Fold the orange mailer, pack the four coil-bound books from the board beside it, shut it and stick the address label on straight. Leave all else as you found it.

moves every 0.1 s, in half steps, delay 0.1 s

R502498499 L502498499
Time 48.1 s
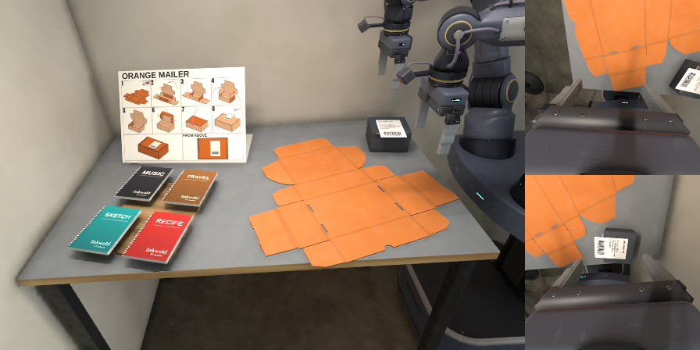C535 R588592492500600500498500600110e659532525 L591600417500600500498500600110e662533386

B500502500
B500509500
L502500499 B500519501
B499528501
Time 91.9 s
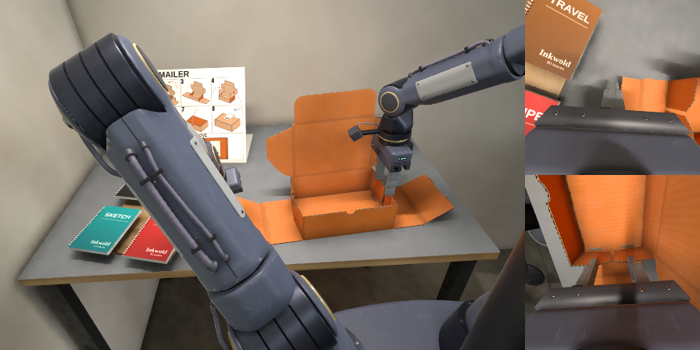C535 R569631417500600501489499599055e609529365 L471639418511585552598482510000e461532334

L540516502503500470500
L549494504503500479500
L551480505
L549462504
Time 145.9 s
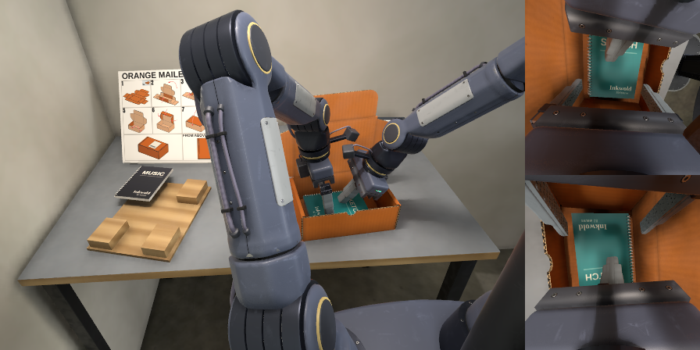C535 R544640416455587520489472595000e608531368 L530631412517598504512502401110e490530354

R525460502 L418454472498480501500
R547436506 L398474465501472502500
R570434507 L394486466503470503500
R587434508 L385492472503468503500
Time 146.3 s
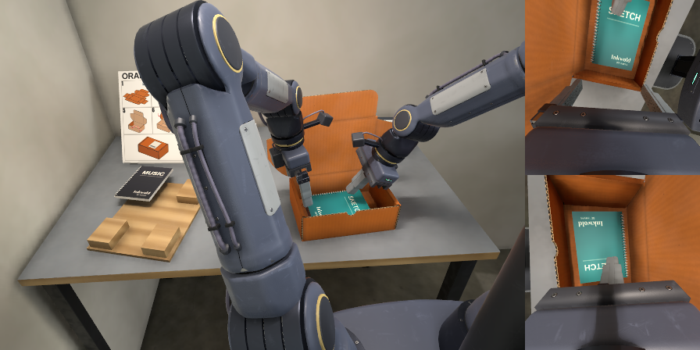C535 R551632417455587520489472595000e613529363 L513622407516599506526502404110e482526341

R584442507 L386494484503470503500
R555464506 L385494503503470505500
L386494522503470505500
L385494534503470503500
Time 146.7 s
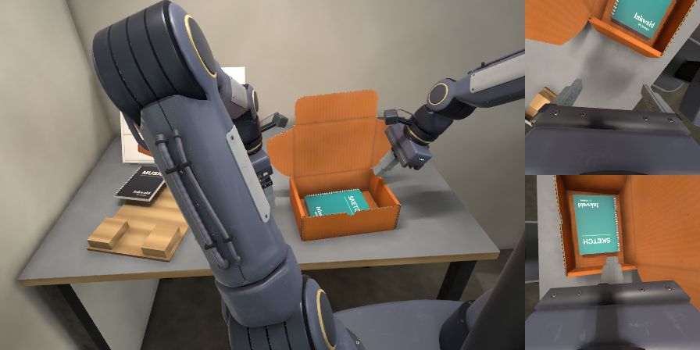C535 R565622419455587520489472595000e623526352 L490621405511599512547505412110e476524331

L390496539503470503500
L393496540503470505500
R501498498 L393496542505470505500
L391494543505472503500
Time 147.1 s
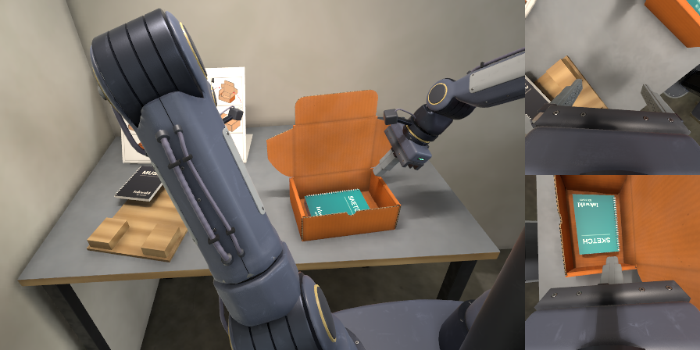C535 R564622419455587520489472595000e623526352 L464620415505599516567509426110e473527336

L391494543503472503500
L391496543503470503500
L389496543505470505500
L393494540505472505500
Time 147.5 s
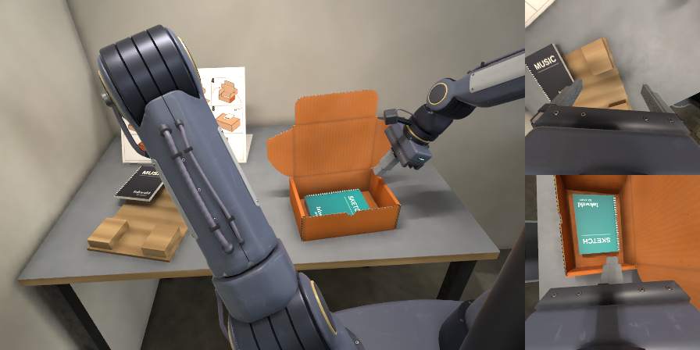C535 R564622419455587520489472595000e623526352 L444620423501598518579511439110e470531343

L391494541505470503500
L391494543503470503500
L395500540503470505500
L408518534505464505500
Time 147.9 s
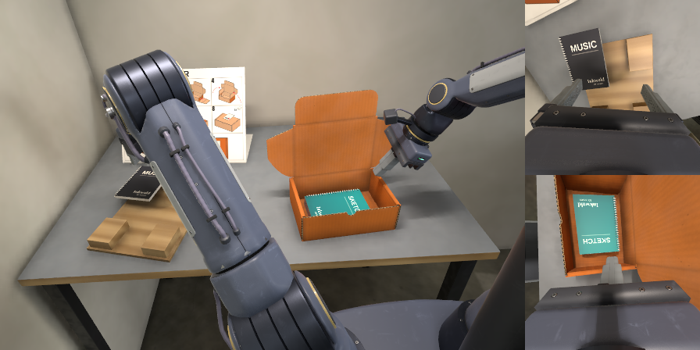C535 R564622419455587520489472595000e623526352 L419619433493598520590514460110e463543356

L429538527505462505500
L460530515505474503500
L486512504
hold
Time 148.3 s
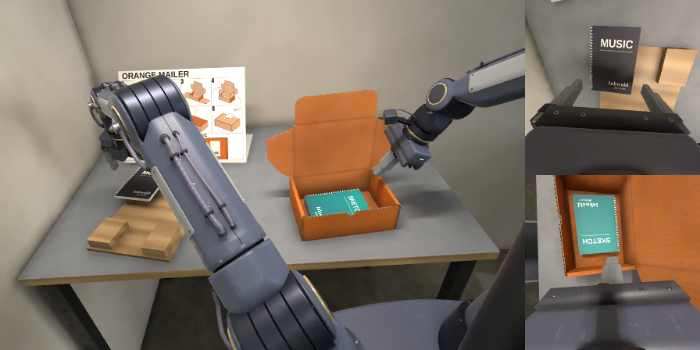C535 R564622419455587520489472595000e623526352 L408625437488597521596516478110e460550362

hold
hold
hold
L504496499
hold
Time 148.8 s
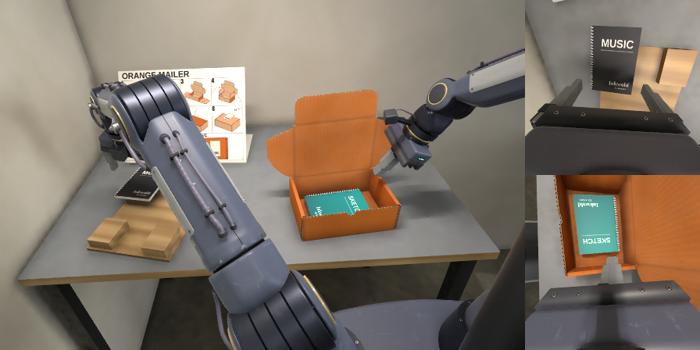C535 R564622419455587520489472595000e623526352 L409625436488597521596517477110e460549362

L504496499
hold
L502498499
hold
L500518500e505508513
L497550503501498502500e501520520
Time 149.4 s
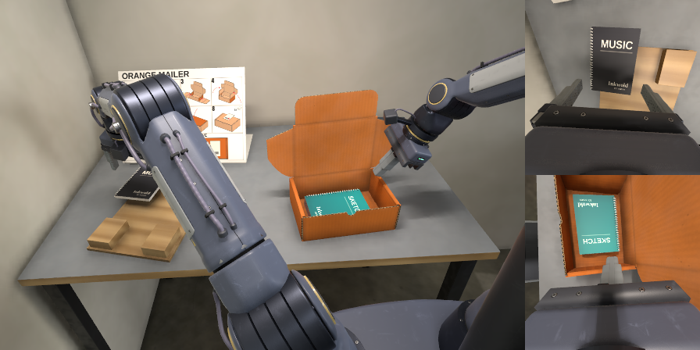C535 R564622419455587520489472595000e623525352 L409625437488597521596517477110e460550362

L497568505
L496564501
L496540499500500500500
L492514500
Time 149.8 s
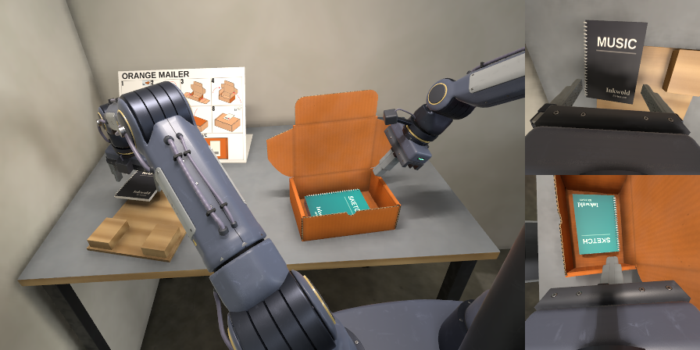C535 R564622419455587520489472595000e623526352 L408637438487597521596517478110e459554366

L490502501
L492500500499500498500
L494502502498500492500
L496504501496500485500
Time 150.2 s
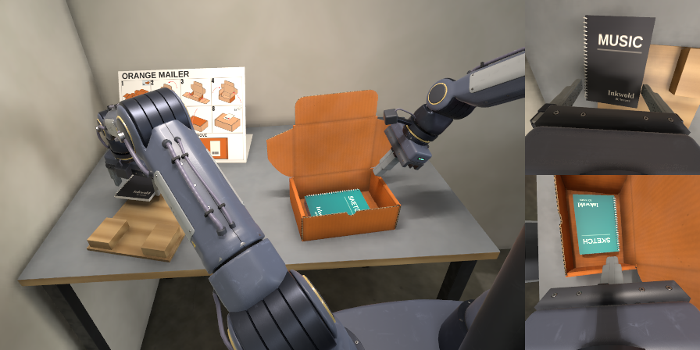C535 R564622419455587520489472595000e623526352 L406639438488597520596516478110e457558367

L499508498494500479500
L501508498496500478500
L501506498498500484500
hold
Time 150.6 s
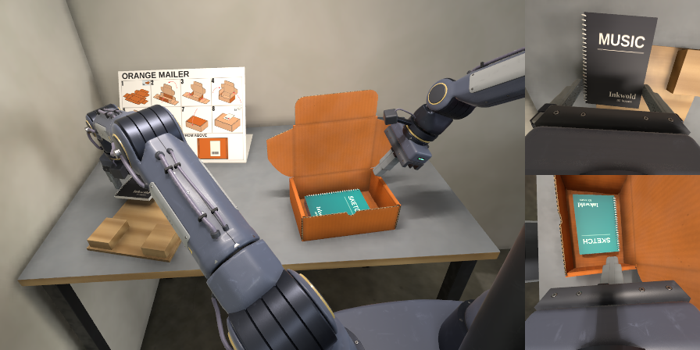C535 R564622419455587520489472595000e623526352 L406640438500598518597504478110e453564368

hold
hold
hold
L503502497500500500490
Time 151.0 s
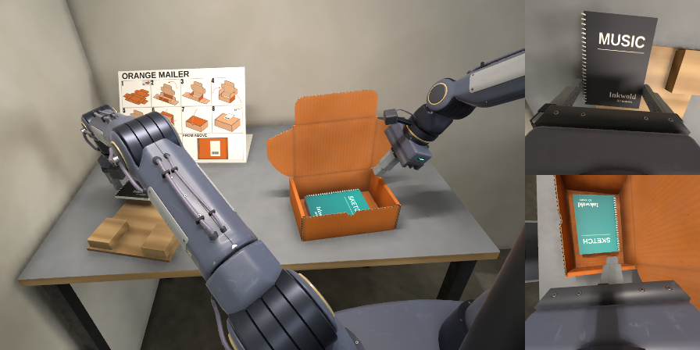C535 R564622419455587520489472595000e623526352 L406640438503598517597501478110e452566368

hold
hold
hold
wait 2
L501486498
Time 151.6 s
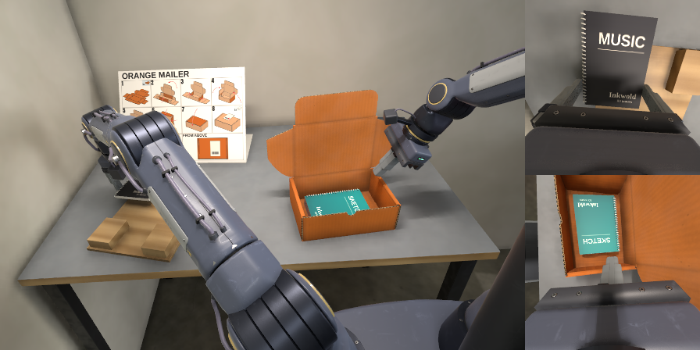C535 R564622419455587520489472595000e623526352 L406641438503598517598501478109e452566368

L503464497
L518446489500506500500
L548448469500514500500
L576460451500522500500
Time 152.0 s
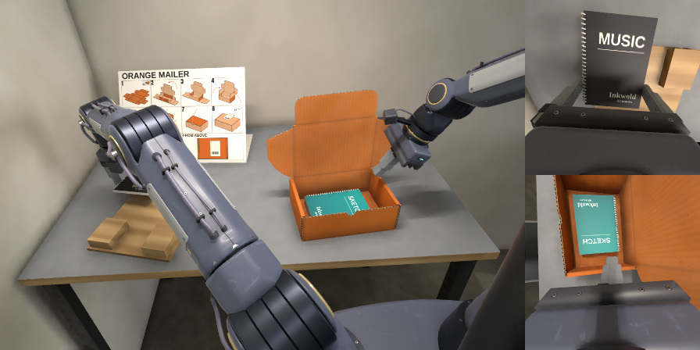C535 R564622419455587520489472595000e623526352 L408634437504598517597500475109e453563367

L592474441500526500500
L599480437500530500500
L601482436499530498500
L601482436499530498500
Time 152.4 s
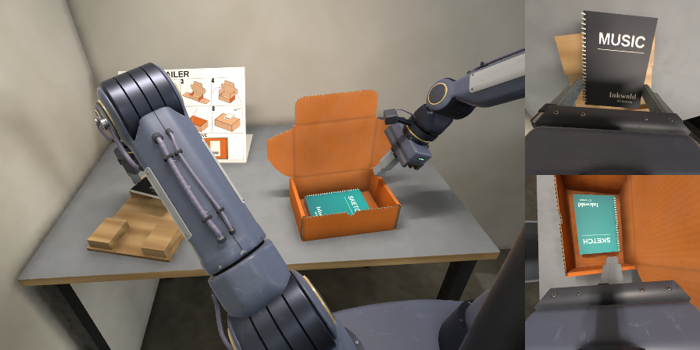C535 R564622419455587520489472595000e623526352 L427629425507598516590501457109e460544355

L599484437498528501500
L599484437500530500500
L597484437499530498500
L599484435499530498500
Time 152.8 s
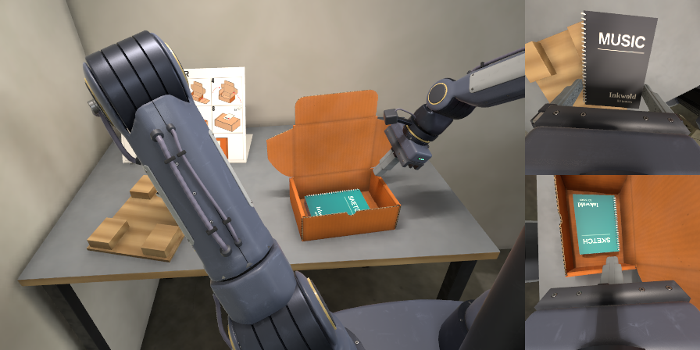C535 R564622419455587520489472595000e623526352 L447626412510598514579501439109e466532341

L599484435498528501500
L600484439500530500500
L602486446499532498500
L608488461499534498500
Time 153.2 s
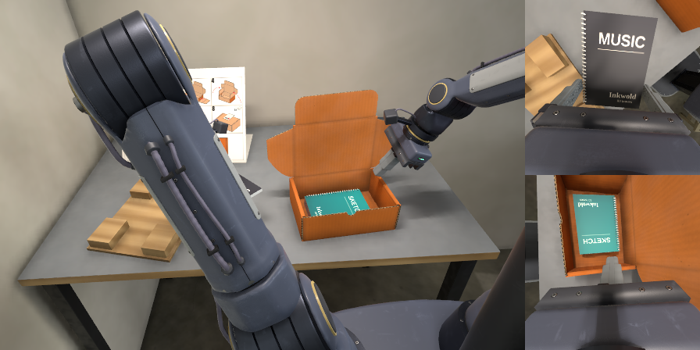C535 R564622419455587520489472595000e623526352 L470623398513598511562501422109e471524325

L613490481498534499500
L615494503498536501500
L609498523500538500500
L611500535499536498500
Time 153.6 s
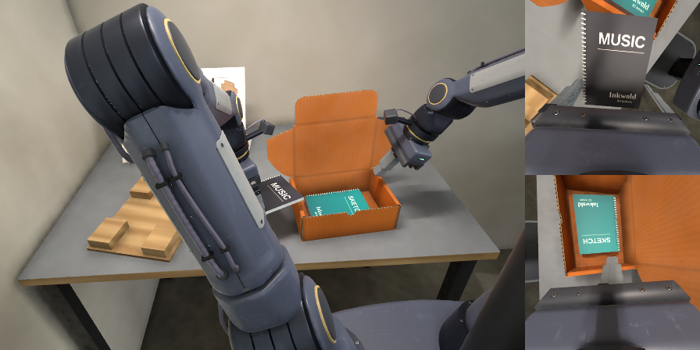C535 R564622419455587520489472595000e623526352 L490622397515599507543500410109e473524325

L608500542499536498500
L606502541502530499500
L607504538502524499500
L611506535502518499500e548514566
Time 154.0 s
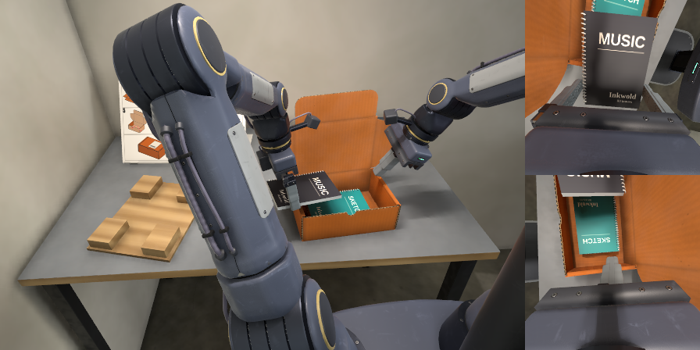C535 R564622419455587520489472595000e623526352 L512623406516599503521500402109e478526338

L608508534499514498500
L588508527
L542502512502504499500
L511498501
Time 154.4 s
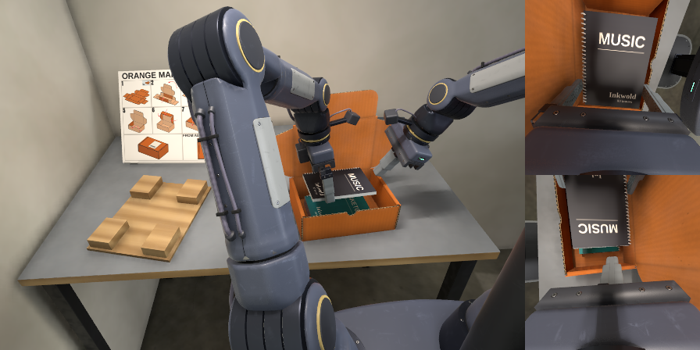C535 R565622419455587520489472595000e623526352 L532625412517599501512499401109e487529351

hold
hold
hold
L498498499
L496498499
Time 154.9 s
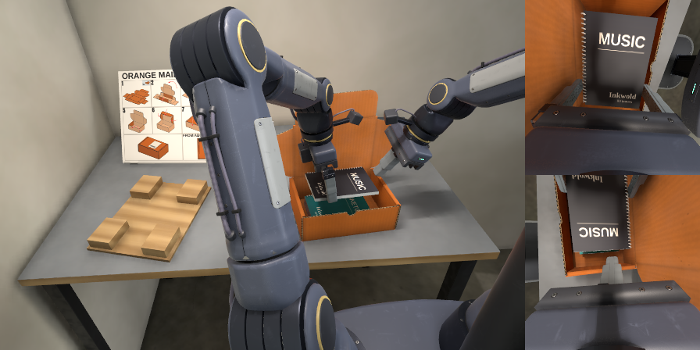C535 R564622419455587520489472595000e623526352 L532624412517599502512500401109e488529351

L496498499
hold
hold
hold
L499526498499500498500
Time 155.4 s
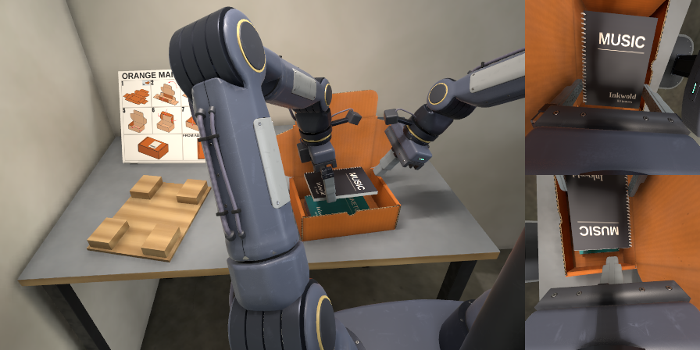C535 R564622419455587520489472595000e623526352 L532624413517599502512500401109e488529351

R493500498 L498554501
R467512494 L498570501
R438526491 L500562500
R420534488 L499542498
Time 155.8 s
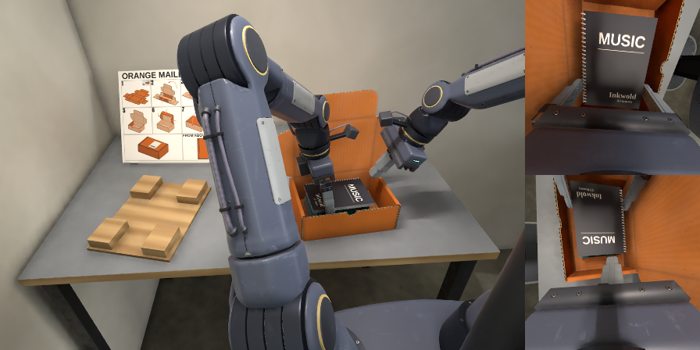C535 R560624419455587520489472595000e622526353 L532635413517598502512500401109e488532356

R420536488 L499522498
R437540490500500500500 L499512498
R457540493 L499510498
R478528495 L499508496
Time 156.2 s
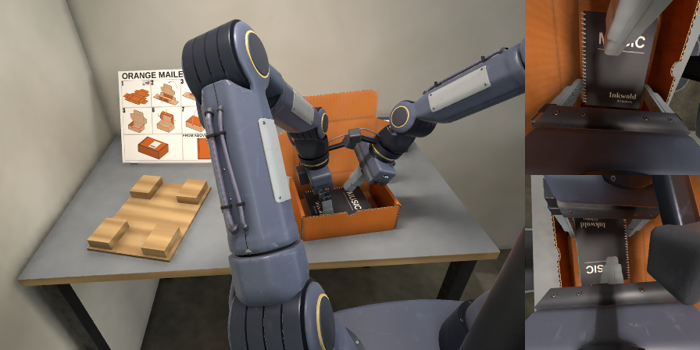C535 R546632417455587520489473595000e612528362 L531640413518598503512501401109e489534359

hold
R499500498
hold
L499498498500500500500
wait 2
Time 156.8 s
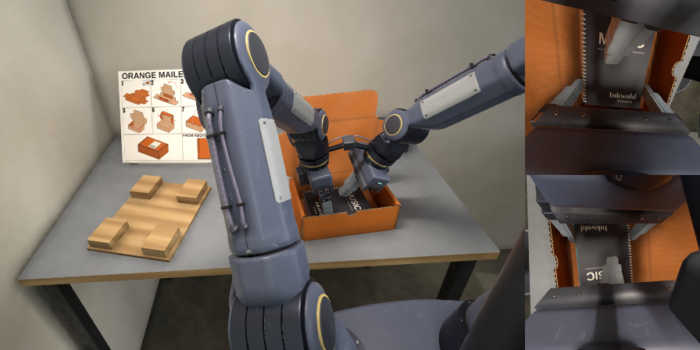C535 R544635417455587520489472595000e610529365 L531640413518598504512502401109e489534359

hold
R499500498 L501498498500500500510
R499502498
hold
R501502498 L500500500
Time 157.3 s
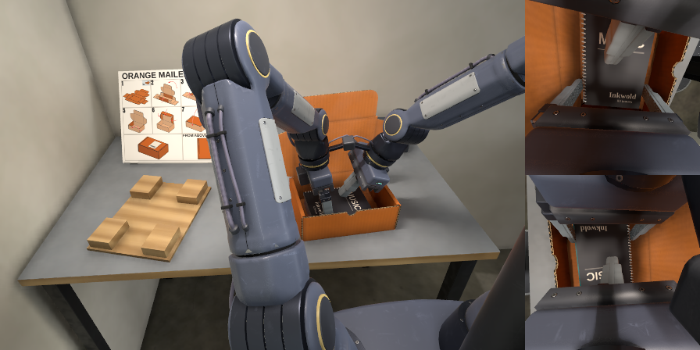C535 R544635417455587520489472595000e610529365 L531640413518598504512502401110e489533359

R499504498
R499506498 L499500498
R499508498 L501502496
R501510498 L500502494498500501500
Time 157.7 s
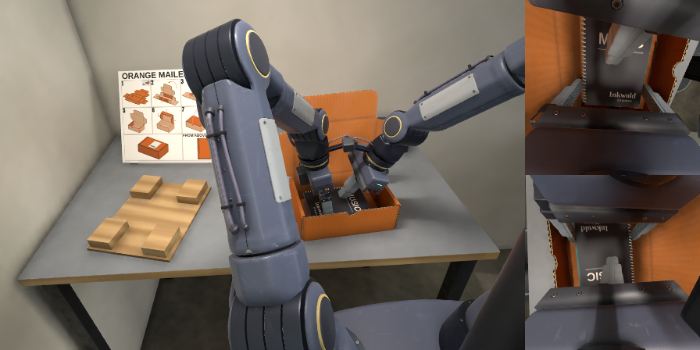C535 R544636417455587520489472595000e609530366 L531640413518598504512502401110e489534359

R501510498 L500500494502500501500
R499510498 L501496496507500502500
R499510498 L499488496
R500510500 L499478498
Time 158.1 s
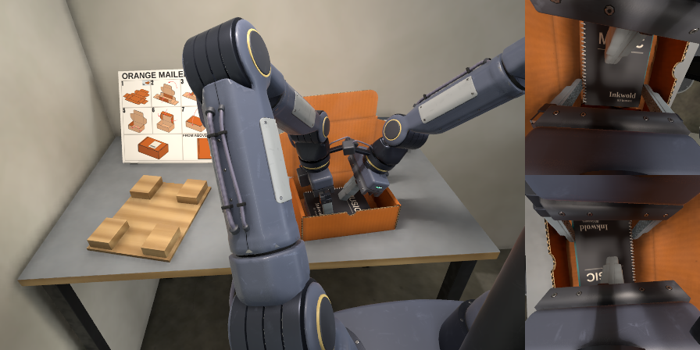C535 R544638416455587520489472595000e609530366 L531641413517598507512505401110e490533358

L499470498498502499500
L499458498496502499500
L489434497494502500500
L477410492494502500500
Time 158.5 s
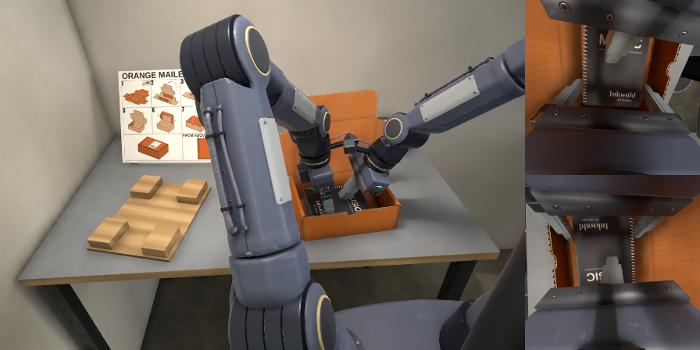C535 R544638416455587520489473596000e609531367 L531635413517598505512503401110e488531354

L462410481494500502500
L454418473495500505500
L450416474498500509500
L451414478498500509500
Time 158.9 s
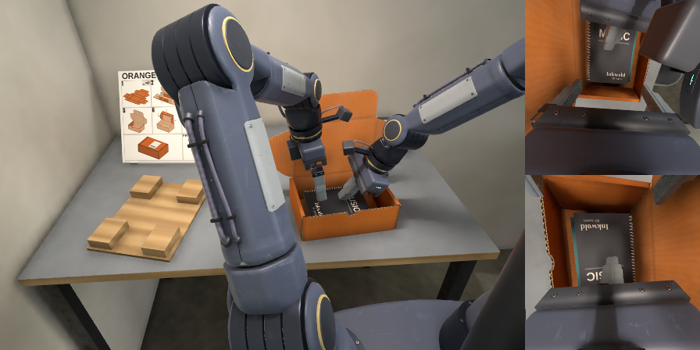C535 R544638417455587520489472595000e609531367 L524619410515599502512500401110e484527345

L453408487498500509500
L460406496498500507500
L466404503500500506500
L468408504500500506500
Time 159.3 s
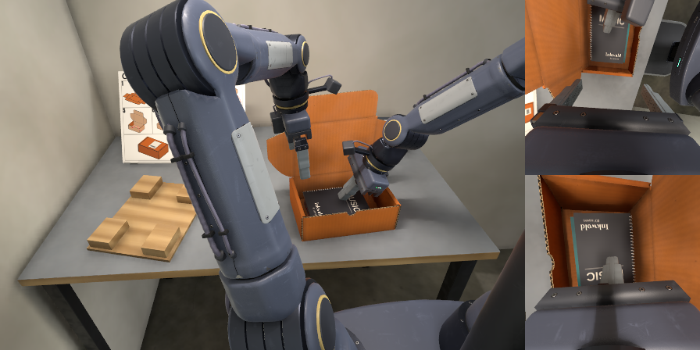C535 R544638417455587520489472595000e609531367 L515601407510599501512500401110e481524336

L480442501
hold
hold
L502500499
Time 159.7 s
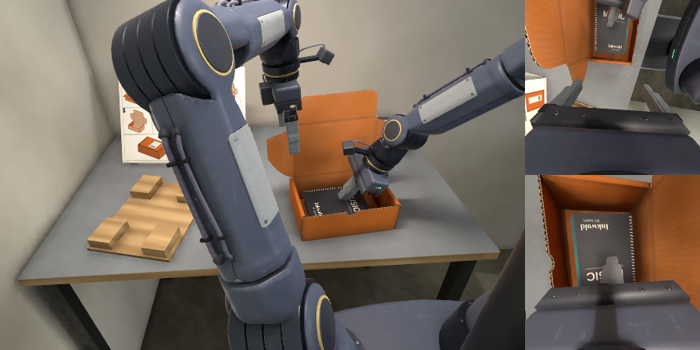C535 R544638417455587520489472595000e609531367 L511588407507600501512500401110e480523333

L501498504500500500460
L497492536501500502460
L493486570501500502460
L490486587500500500460
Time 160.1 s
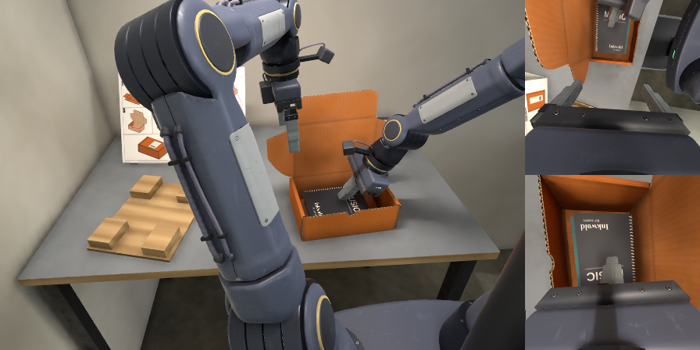C535 R544638417455587520489472595000e609531367 L510587410507600501512500401108e481524336

L495486584500500500460
L521490565502500499461
L550496543
L570500521
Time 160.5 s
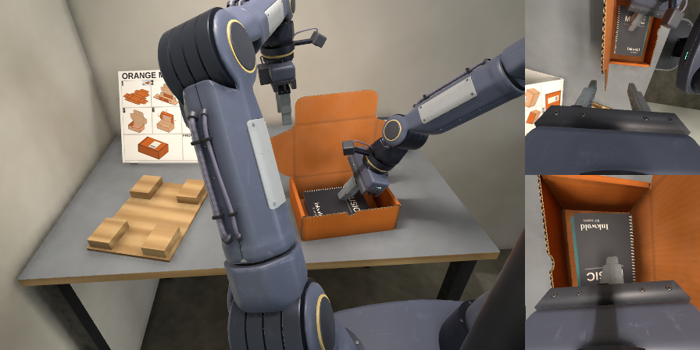C535 R544638417455587520489472595000e609531367 L511585427507600500512499401050e486529351

L571502510501500502500
L549502504
hold
hold
